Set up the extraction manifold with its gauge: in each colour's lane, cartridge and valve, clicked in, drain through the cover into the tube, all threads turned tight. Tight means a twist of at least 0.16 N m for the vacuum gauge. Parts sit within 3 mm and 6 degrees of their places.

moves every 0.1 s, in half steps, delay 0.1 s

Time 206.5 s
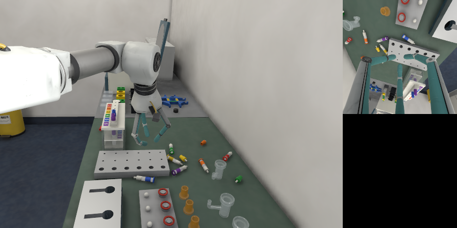C523 R488592409506594533401502511028t500480700i517510700m483510699e435519307

R510580483499500510500
R503582488
R499584494
R496576496
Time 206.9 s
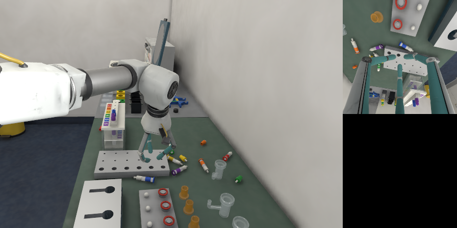C523 R492607405494594532401490511028t500480700i517510700m483510699e433524313

R496566498
R496546498e489520537
R494524497
hold
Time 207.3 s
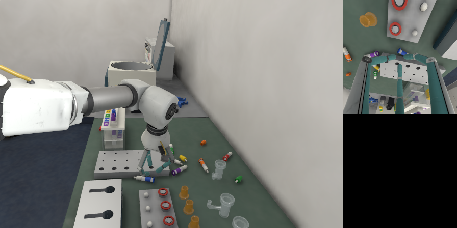C523 R492619405494595532401490511028t500480700i517510700m483510699e432529317

hold
hold
hold
hold
hold
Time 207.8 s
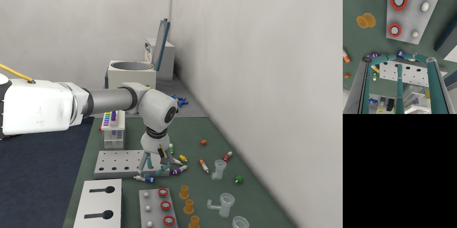C523 R492621405495595532401491511028t500480700i517510700m483510699e432529317

R496510498498500500500
R496526498
R494538497
R494536497
R494524495
